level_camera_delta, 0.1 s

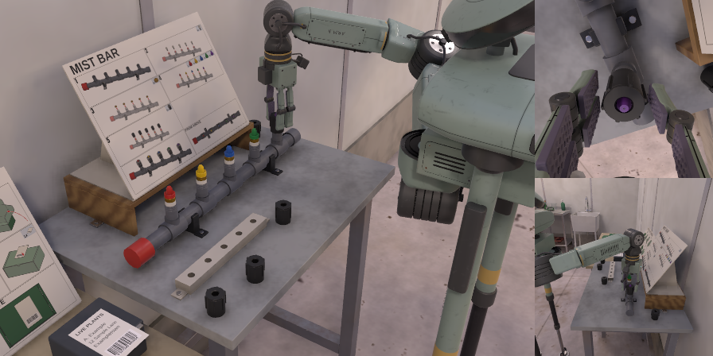R 25 675 1369, 0 100 0, -56 0 83, 46. Base. Camera 798, 0 53 85, 100 0 0

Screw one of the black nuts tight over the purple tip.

R500501501500444500500 B500500500
